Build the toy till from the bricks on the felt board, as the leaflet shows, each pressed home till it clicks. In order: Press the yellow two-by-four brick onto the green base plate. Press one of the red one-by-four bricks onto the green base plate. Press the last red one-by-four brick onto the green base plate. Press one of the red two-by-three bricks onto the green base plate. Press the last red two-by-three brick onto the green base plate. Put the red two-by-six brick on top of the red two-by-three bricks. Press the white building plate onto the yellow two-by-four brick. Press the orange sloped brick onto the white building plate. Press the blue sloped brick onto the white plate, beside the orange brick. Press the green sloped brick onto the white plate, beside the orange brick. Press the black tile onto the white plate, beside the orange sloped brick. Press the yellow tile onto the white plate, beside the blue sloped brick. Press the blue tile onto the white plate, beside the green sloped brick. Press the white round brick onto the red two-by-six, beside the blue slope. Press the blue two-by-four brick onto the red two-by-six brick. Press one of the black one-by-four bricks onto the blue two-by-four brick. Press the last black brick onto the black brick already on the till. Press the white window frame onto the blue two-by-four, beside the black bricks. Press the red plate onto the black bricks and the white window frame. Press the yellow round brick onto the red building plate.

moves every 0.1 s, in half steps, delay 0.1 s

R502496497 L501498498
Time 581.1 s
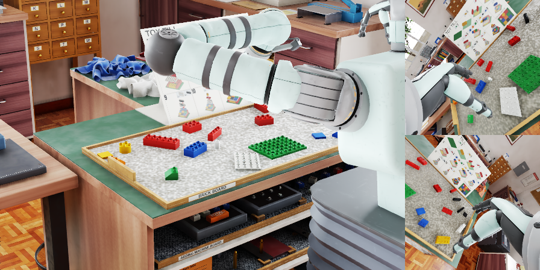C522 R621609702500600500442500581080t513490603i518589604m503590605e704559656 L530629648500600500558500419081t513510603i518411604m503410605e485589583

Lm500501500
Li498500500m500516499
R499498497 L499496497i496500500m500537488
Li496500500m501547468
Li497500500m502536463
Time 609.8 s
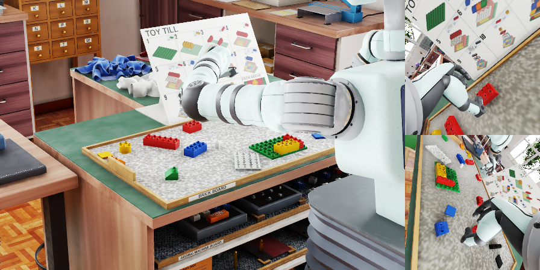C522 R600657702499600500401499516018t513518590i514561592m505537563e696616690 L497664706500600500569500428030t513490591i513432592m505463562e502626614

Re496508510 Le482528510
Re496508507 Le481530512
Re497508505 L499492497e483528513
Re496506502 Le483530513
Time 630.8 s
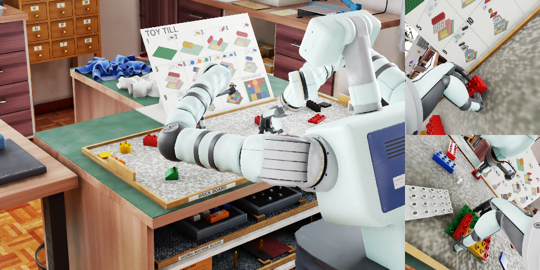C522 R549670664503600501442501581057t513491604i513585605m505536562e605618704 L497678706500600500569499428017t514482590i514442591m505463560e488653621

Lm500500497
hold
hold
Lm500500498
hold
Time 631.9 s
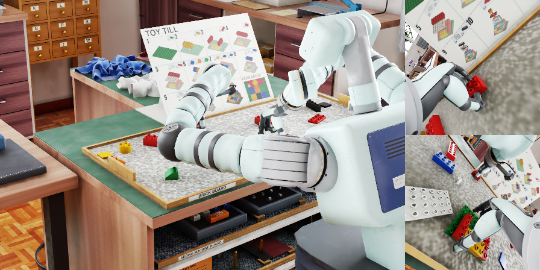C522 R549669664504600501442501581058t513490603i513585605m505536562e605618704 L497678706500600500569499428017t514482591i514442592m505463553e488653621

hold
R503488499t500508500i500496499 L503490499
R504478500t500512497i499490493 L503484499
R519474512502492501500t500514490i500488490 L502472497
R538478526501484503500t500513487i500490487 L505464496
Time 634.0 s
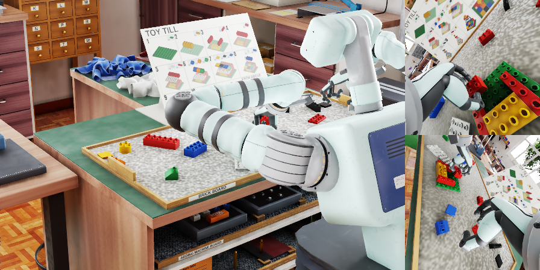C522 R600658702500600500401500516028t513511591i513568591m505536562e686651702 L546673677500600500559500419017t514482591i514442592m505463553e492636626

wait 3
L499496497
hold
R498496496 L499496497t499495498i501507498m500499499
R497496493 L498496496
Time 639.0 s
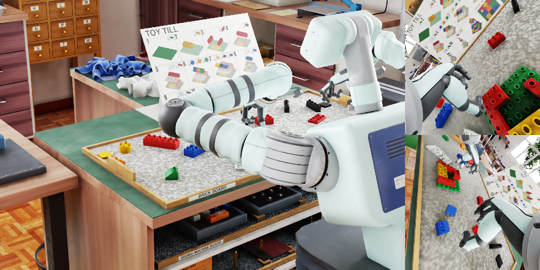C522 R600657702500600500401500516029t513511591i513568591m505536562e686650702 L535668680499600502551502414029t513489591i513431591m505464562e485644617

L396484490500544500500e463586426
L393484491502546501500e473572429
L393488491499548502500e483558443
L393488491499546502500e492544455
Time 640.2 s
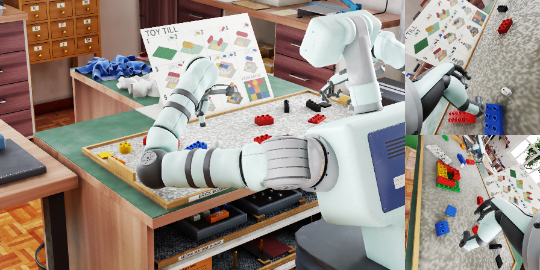C522 R599657702500600500401500516029t513511591i513568591m505536562e686650702 L503663678501600501508501400029t513489591i513431591m505464562e478661599

R501498498 L501500498
Re497504498 Le508504498
Re499502494 Le513500494
R502500497e498502492 Le517498492
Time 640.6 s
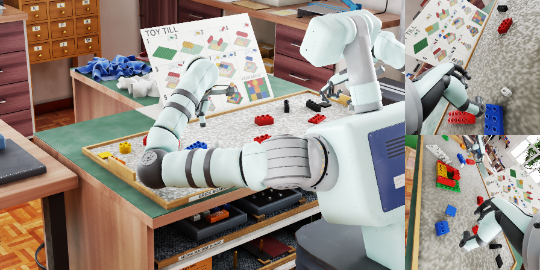C522 R599658702500600500401500516029t513511591i513568591m505536562e686651702 L503664678501600501508501400029t513489591i513431591m505464562e478661599

Re498504492 L501500498e517498492
Re497502489 L500502500e519496488
Re497500486 Le522494488
Re499500483 Le524490484
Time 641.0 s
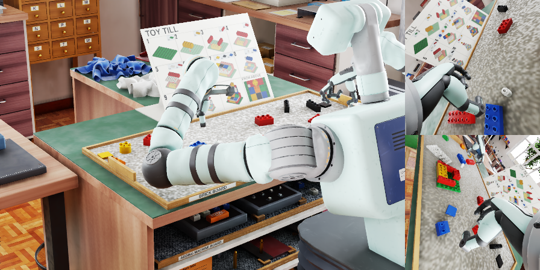C522 R600658702500600500401500516029t513511591i513568591m505536562e686650698 L503664679501600501508501400029t513489591i513431591m505464562e482658596

Re498500480 Le526488485
Re496500479 Le527486483
Re496500476 Le527484483
Re497498475 Le527482483
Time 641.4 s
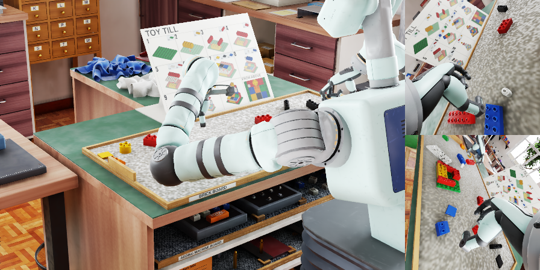C522 R600658702500600500401500516029t513511591i513568591m505536562e687649695 L503664678501600501508501400029t513489591i513431591m505464562e486656593

Re497496475 Le527480483
Re495496474 Le526480485
Re495494474 Le524478487
Re495492474 Le524476487
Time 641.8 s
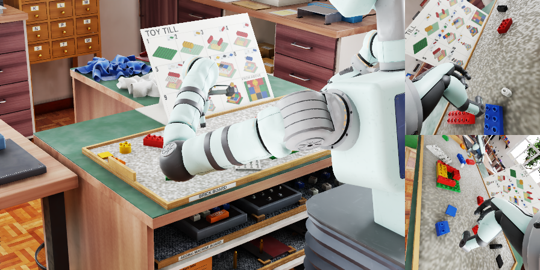C522 R600658702500600500401500516029t513511591i513568591m505536562e686648687 L503664678501600501508501400029t513489591i513431591m505464562e493649588

Re494492471 Le524476487
Re494492471 L502496497e523474489
Re493490472 Le522472490
R499496497e493488472 Le522472490
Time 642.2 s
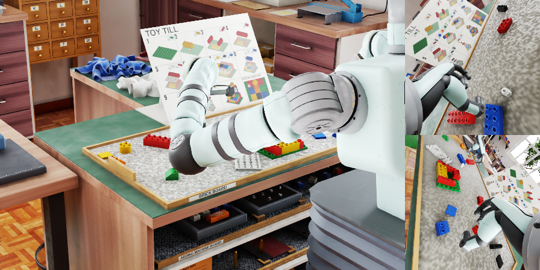C522 R600658702500600500401500516029t513511591i513568591m505536562e686645681 L504664678501600501508501400029t513489591i513431591m505464562e498643585

Re493486472 Le521470492
Re494488475 L499498497e519474493
Re495490481 L499496497e515480495
R501496498e497492486 Le511486497
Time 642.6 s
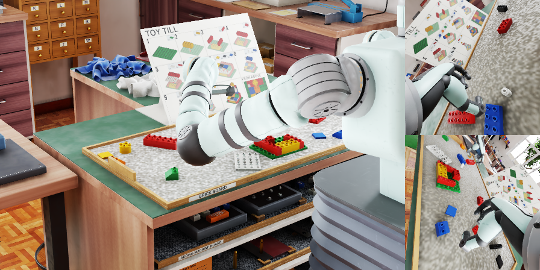C522 R600658702500600500401500516029t513511591i513568591m505536562e685642675 L504664678501600501508501400029t513489591i513431591m505464562e502638583

Re496492491 Le507488500
hold
R499494497e498496496 L501494498e504494500
hold
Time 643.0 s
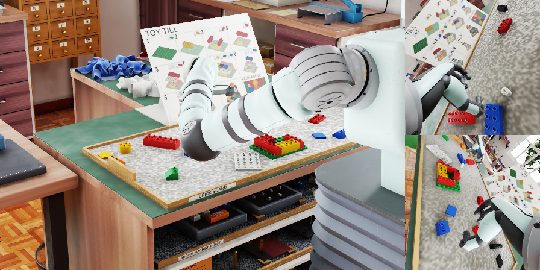C522 R600658702500600500401500516029t513511591i513568591m505536562e685641674 L503664678501600501508501400029t513489591i513431591m505464562e503636583

R501494498
hold
hold
hold
R479496504500512500500 L479498496502510501500
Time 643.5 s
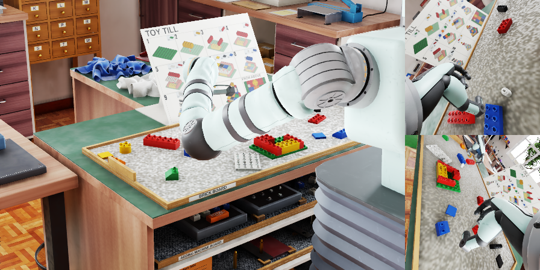C522 R600658702500600500401500516029t513511591i513568591m505536562e685641673 L503664678501600501508501400029t513489591i513431591m505464562e503636583

R455498512500526500500 L456502494500520500500
R430504523500538500500 L431510493500530500500
R414512529502550501500e408522512 L414514494499538502500
R405516533502556501500e392524504 L414516494499538502500
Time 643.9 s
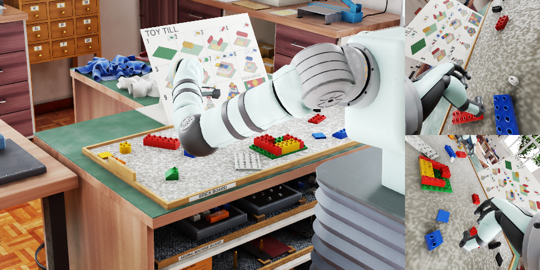C522 R588659706500600500408500538029t513511591i513568591m505536562e671644677 L492666678501600500490500400029t513489591i513431591m505464562e501631584

R402520534502556501500e385518500 L426516494501536503500
R401520531502556501500 L445516494501528503500
R404520530502556501500 L464516494501518503500
R412520528502552501500 L482510496501508503500
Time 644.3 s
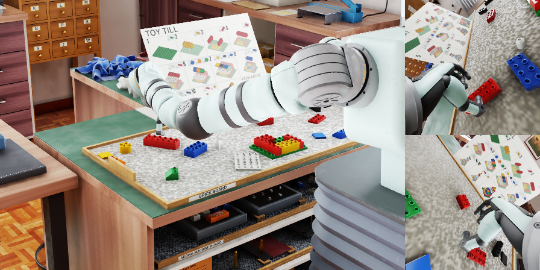C522 R566664714500600499432501573029t513511591i513568591m505536562e645646676 L477671677500600500467500406029t513489591i513431591m505464562e501625592

R422522525502546501500 L497504498
R442520518503536499500
R462520512504524500500 L504498498500500500500
R482516506503512502500 L504496498
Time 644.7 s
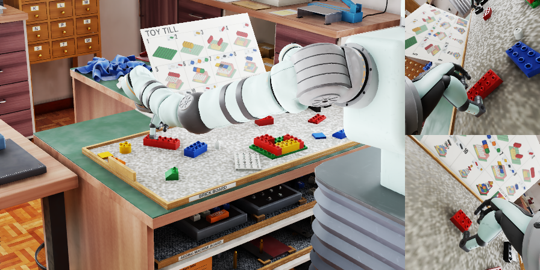C522 R552669719501600499456501590029t513511591i513568591m505536562e631643674 L475672677500600500465500406029t513489591i513431591m505464562e502625593

R497510501
hold
R503498499
hold
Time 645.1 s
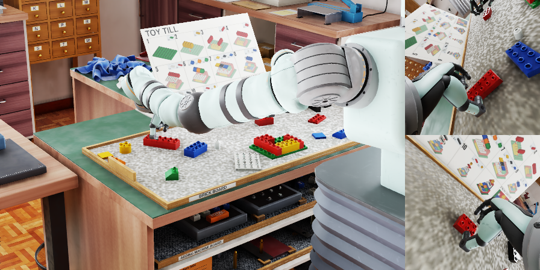C522 R549672720500600501460500592029t513511591i513568591m505536562e628643673 L475672677500600500465500406029t513489591i513431591m505464562e502625593

hold
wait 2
R504496500 L506496499
R506496501 L507496497
hold
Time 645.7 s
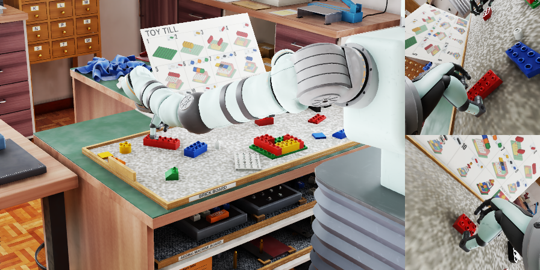C522 R549672720500600501460499592029t513511591i513568591m505536562e628643673 L476672677500600500465500406029t513489591i513431591m505464562e502625593

L504494498
hold
hold
R502512497t500505500i500495500
R500524496497500501500
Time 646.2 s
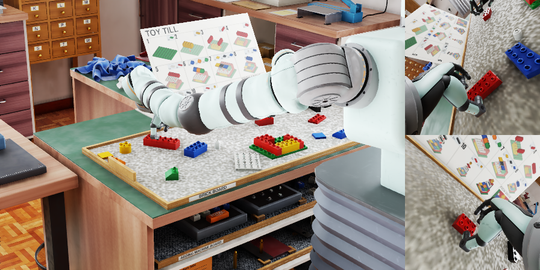C522 R549674720500600501460499592028t513511591i513567591m505536562e628643673 L476672677500600500465500406029t513489591i513431591m505464562e502625593

R502520497i501495500
R502512497t501503500i501495500
Ri501495500
R501498498i500495500
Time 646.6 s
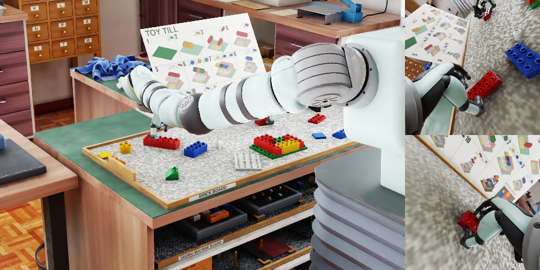C522 R549677720500600499460501592019t514516591i514561591m505536562e629644673 L476672677500600500465500406029t513489591i513431591m505464562e502625593

Rt500501500i500495500
Ri500499500
Ri500498499
Rt500504499i501497498m500500498
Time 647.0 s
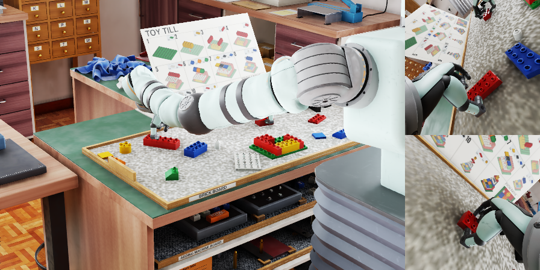C522 R549677720500600499460501592018t514517591i514558592m505536562e629644673 L476672677500600500465500406029t513489591i513431591m505464562e502625593

Rt500505499i501494498m500500497
Ri501495498
R503492499t500506498i501493498m500500497
R503484499m500500497
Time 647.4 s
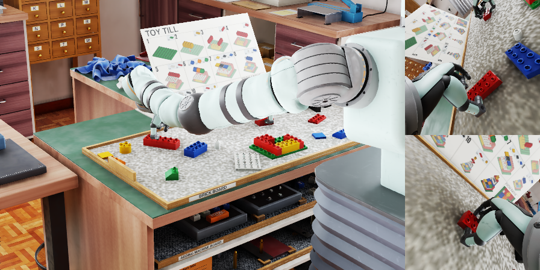C522 R549677720500600499460501592016t514518591i514558591m505536559e629644673 L476672677500600500465500406029t513489591i513431591m505464562e502625593

R503472499
R503466495m500500497
R504472479500498500500
R508484460500494500500
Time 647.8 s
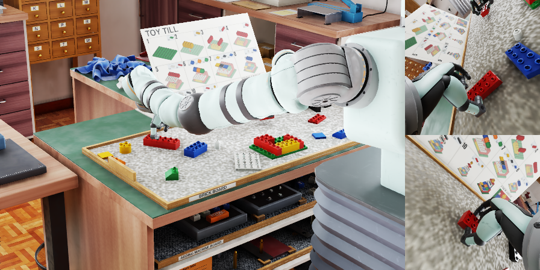C522 R550672719500600499460500592016t514519591i514558592m506537556e628643673 L476672677500600500465500406029t513489591i513431591m505464562e502625593

R513490437500490500500i501492497m500500498e518522483
R514492420500486500500e522528476
R515494411500484500500e519532469
R515498411498484499500m500501499
